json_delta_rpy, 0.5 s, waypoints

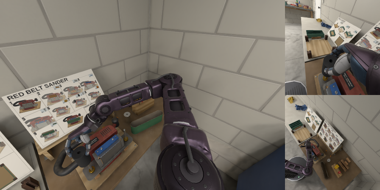R 398 -116 248, -25 40 -88, 82 58 3, 42, tips 13 13 104, 20 67 105, 5 67 105, -8 36 47, -18 35 43. Base. Head -58 37. Camera 97 -77 659, 43 -68 -60, -85 -53 0

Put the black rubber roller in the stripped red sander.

{"arm": {"position": {"x": -0.4, "y": -0.5, "z": -10.9}, "rotation": {"roll": -0.7, "pitch": -0.5, "yaw": 0.0}, "grip": 0.33, "thumb": {"thumb_x": 0.9, "thumb_y": 18.0, "thumb_z": -3.0}, "index": {"index_x": -0.6, "index_y": -9.4, "index_z": -1.2}, "middle": {"middle_x": 0.0, "middle_y": -8.5, "middle_z": -1.9}, "ring": {"ring_x": -0.1, "ring_y": 0.1, "ring_z": -0.3}, "little": {"little_x": 0.3, "little_y": 0.0, "little_z": 0.1}}, "base": {"forward": 0.0, "left": -0.1, "turn_left": 0.0}}
